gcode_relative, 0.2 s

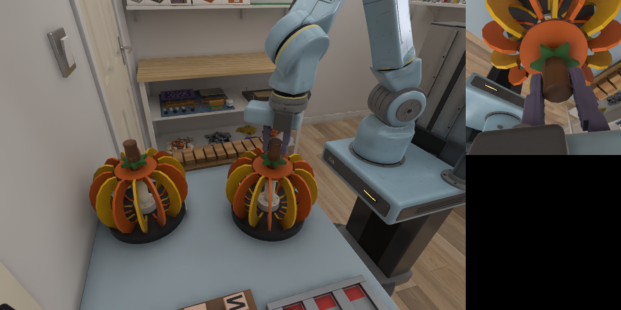R 486 136 1039, 0 0 -100, 81 -59 0, 26. Camera 705 519 1311, -24 -79 -56, -96 28 1

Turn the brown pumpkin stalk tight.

G91 G1 X3.7 Y4.3 Z-0.1 A0.5 B0.0 C-23.8 S16.4
